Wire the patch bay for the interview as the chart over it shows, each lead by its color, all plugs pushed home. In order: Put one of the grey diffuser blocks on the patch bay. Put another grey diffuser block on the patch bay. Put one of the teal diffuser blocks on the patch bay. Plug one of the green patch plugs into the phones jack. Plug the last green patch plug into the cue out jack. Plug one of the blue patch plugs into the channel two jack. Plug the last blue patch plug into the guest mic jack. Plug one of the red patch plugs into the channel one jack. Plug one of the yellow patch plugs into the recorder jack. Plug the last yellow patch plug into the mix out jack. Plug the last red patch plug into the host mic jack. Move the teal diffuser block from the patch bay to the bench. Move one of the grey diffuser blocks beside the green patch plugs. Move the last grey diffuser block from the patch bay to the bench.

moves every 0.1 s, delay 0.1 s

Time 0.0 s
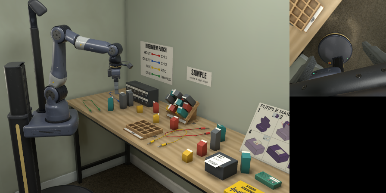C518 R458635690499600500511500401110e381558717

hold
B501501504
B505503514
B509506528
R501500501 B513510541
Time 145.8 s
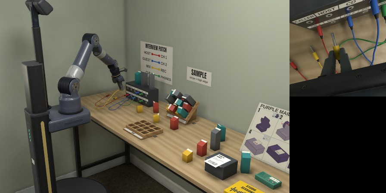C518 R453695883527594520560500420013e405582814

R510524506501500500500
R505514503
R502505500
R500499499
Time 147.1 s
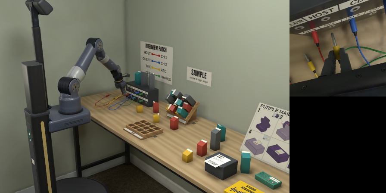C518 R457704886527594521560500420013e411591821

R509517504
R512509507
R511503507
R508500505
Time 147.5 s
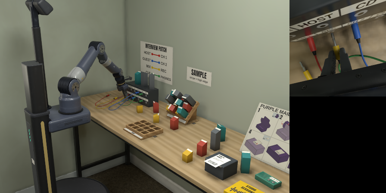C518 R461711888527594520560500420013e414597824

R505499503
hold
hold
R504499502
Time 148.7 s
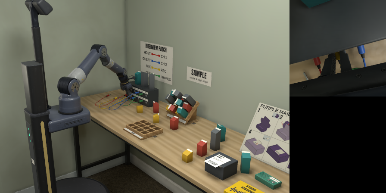C518 R467711893526595519560499420013e417603826

R499499498
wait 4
R499499497
hold
hold
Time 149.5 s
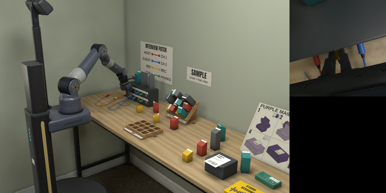C518 R467711893527594520560500420013e417602826

R499499497500500500521
hold
hold
hold
hold
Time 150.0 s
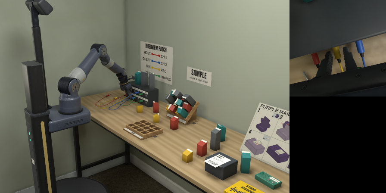C518 R467711892527594520560500420031e417602826

hold
hold
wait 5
R497487497500500500506
R492476496
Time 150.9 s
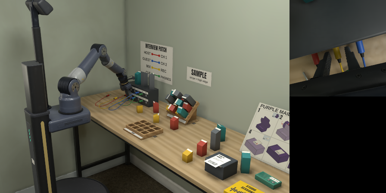C518 R467711892527594520560500420034e417602826

R481472499500497500500
R469476504500494500500
R461485510501492500500
R457493514501490500500
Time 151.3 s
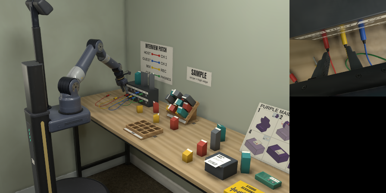C518 R457700893526594522565500424040e411593823

R455497516500489500500
R458500514500490500500
R471506509500493500500
R486511504500496500500
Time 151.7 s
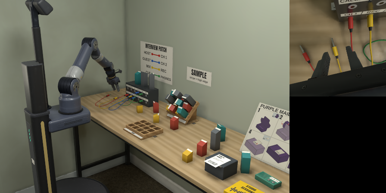C518 R438700900523594526576500435040e402590825

R495509501
hold
hold
R500509499501502500500
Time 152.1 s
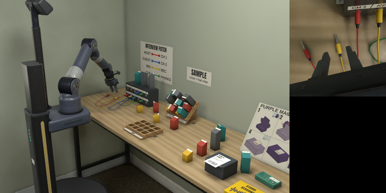C518 R436703901522594526577500436040e400592826

R500520500501504500500
R500527500
R500526500501502500500
R500521499
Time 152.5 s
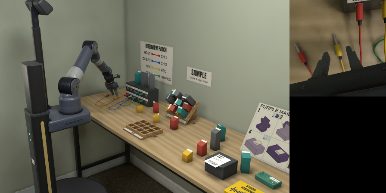C518 R436712901523594526575500434040e401596830

R500513499
R500506499500500500500
hold
hold
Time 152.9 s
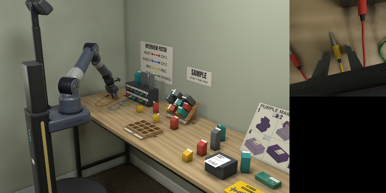C518 R436718901523594526574500433040e402601832

hold
R500498499500500500460
hold
hold
hold
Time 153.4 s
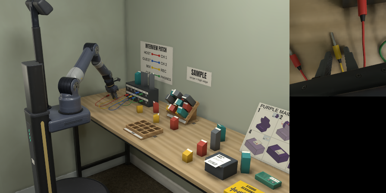C518 R436718902523594526574500433025e402601832

hold
hold
hold
hold
R500487499
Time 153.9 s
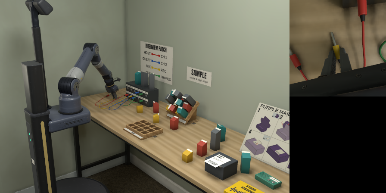C518 R436718902523594526574500433013e402601832

R500473498
R503462494
R508458488500501500500
R517463478500502500500
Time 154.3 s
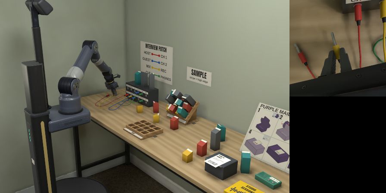C518 R437708901523594526574500433013e401595828

R525474469500503500500
R530482463500504500500
R532486461500504500500
R532488461500503500500
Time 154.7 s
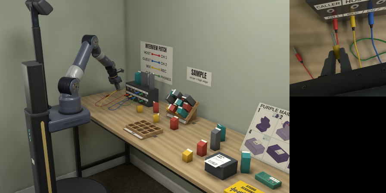C518 R447695889524594525571501430013e404584817

R531488461500503499500
R532488460500504499500
R531489461500504500500
R531489461500504500500
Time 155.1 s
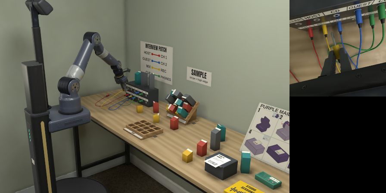C518 R461691872526594524567501426013e409578807

R531489461500504499500
R531489461500504499500
R531489463500503500500
R531496466500503500500
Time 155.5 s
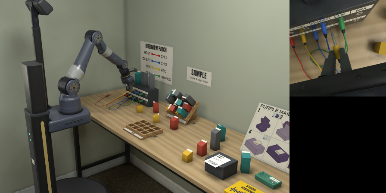C518 R475686855527593523563501422013e414574797

R530503472500503500500
R521512486
R511517498
R504512502
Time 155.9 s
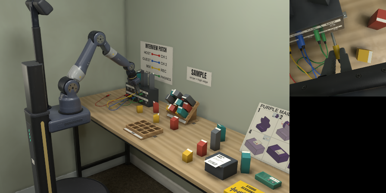C518 R487687844527594522560501420013e420576793

hold
hold
hold
R501509502499501499500
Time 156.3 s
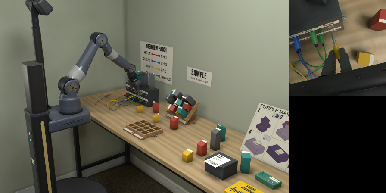C518 R488691844528594522560501420013e422578794

R504517505
R507515507
R510508508
R510502507
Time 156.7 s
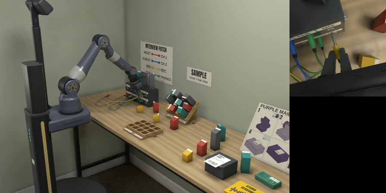C518 R490696847529594521559500420013e425582797

R508500505
R504499503
R501499500
hold
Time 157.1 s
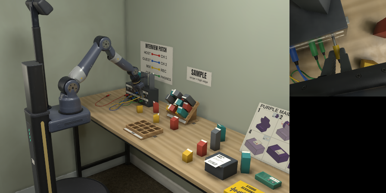C518 R493697849529594521559500420013e427584799

hold
R504499503
R509499506
R511499508
R512499508
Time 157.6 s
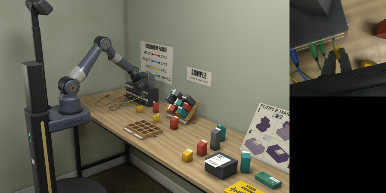C518 R494697850528594520559500420013e428585800

R513499509
R513499509
hold
hold
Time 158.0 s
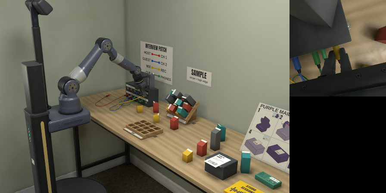C518 R497697852527594520560500420013e430588801

R502499501
R499499499
R498499498
hold
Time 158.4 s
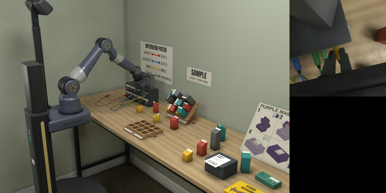C518 R498697852528594521560500420013e430587801

hold
R499499499500500500522
hold
hold
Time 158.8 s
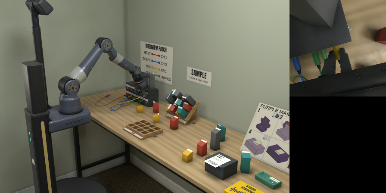C518 R498697852529593521560500420013e429587801

R499499499
hold
hold
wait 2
R496486497500500500506
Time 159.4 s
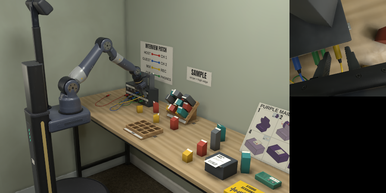C518 R497697852529593521559500420035e429587801

R491475496500499500500
R479475506500498500500
R469482518500496501500
R463494527499495501500
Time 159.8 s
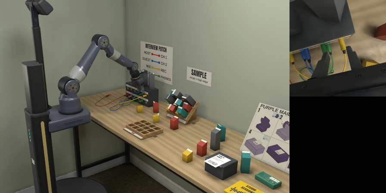C518 R491688854528593522561500421041e424582799

R462503532500495500500
R461506534500494500500
R460506534500494501500
R461506533500494501500
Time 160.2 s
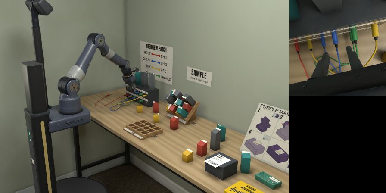C518 R476689867526594523567499426041e416580805

R461507534500494500500
R461506534501494500500
R461506534501494501500
R461506533500494501500
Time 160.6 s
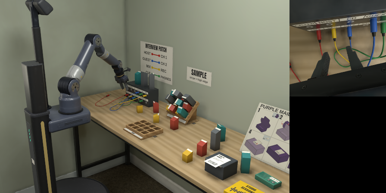C518 R457692884524594525574500433041e410583813

R461506533500494500500
R461506534500494500500
R462506533500494501500
R462506532501494501500
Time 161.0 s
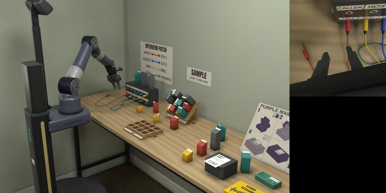C518 R440695899521594527580499440041e402587821

R461506533501494500500
R462505532500494500500
R465506530500495501500
R476510521501496501500
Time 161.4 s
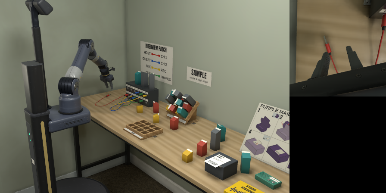C518 R424698913518594528584499446041e395594830

R486514511
R495509503
hold
hold
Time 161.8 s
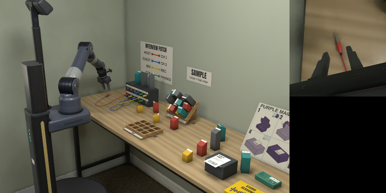C518 R417703919517594529586500449041e392599834

hold
R501510499
R502520500500500499500
R503526501
R501526500
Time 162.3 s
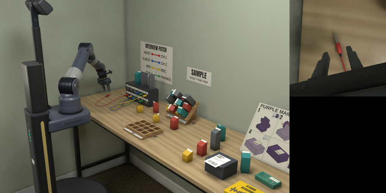C518 R418708919517594529586500449041e392602836

R501521499
R500514499
R500506499
hold
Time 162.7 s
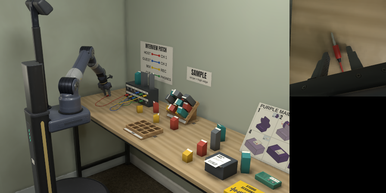C518 R418717920517594529586500449041e393608839

hold
R500499499500500500460
hold
hold
hold
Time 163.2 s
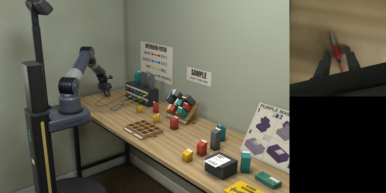C518 R418718920517594529586500449030e393609839

hold
hold
hold
hold
R500486499
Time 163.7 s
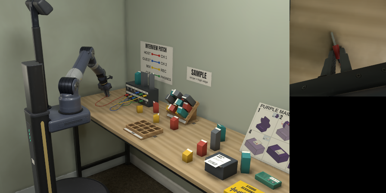C518 R418718920517594529586500449013e393609839

R501472497
R509465489500503500500
R518465480500506500500
R527471472500508500500
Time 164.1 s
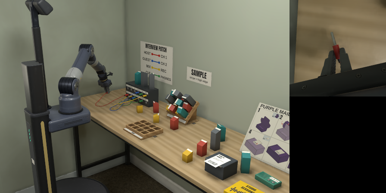C518 R420708918518594529585500448013e393602836

R532479467500510500500
R534483465500511500500
R534483464500511500500
R534483464500511500500
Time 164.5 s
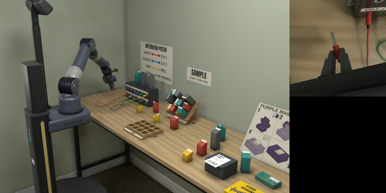C518 R433698905522594527577500436013e398591826

R534483465500511500500
R534483465499511500500
R532485467499510500500
R526493481500506499500
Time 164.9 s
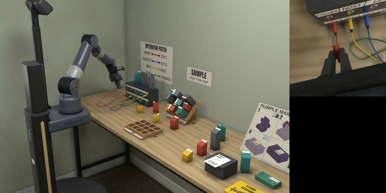C518 R448691889526594522565500424013e404583817

R520501496500503499500
R511503501
hold
hold
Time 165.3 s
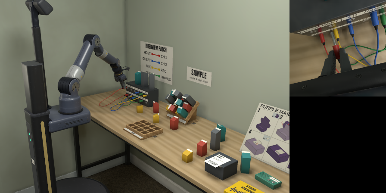C518 R457690885528594520561500420013e407584815

hold
R501509501
R504518503500501501500
R508516505
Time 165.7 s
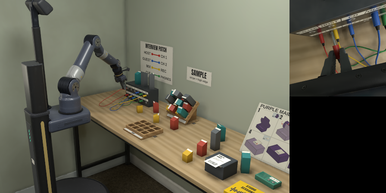C518 R457692886528594520561499420013e408584816

R511508507
R510502507501500500500
R508500505
hold
